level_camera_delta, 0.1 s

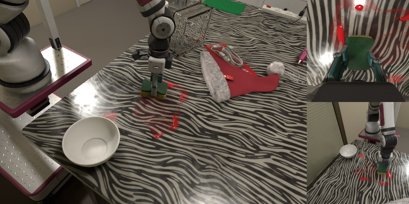R 46 518 534, 1 100 -1, -15 -1 -99, 48. Camera 547, 6 75 66, 100 -8 0

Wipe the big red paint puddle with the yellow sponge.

R511502513500500500499
